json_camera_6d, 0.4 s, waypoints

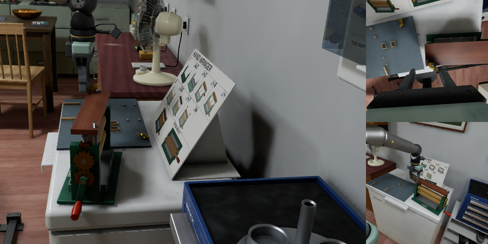R -269 -103 1217, -5 93 35, 10 36 -93, 60. Base. Camera 563, 6 -93 -36
{"arm": {"position": [-0.269, -0.103, 1.217], "rotation": [0.994, 0.013, 0.111, 0.099, 0.357, -0.929], "gripper": 0.060}, "base": [0.000, 0.000, 0.000]}

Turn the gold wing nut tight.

{"arm": {"position": [-0.255, -0.096, 1.207], "rotation": [0.993, 0.012, 0.114, 0.102, 0.357, -0.929], "gripper": 0.041}, "base": [0.000, 0.000, 0.000]}
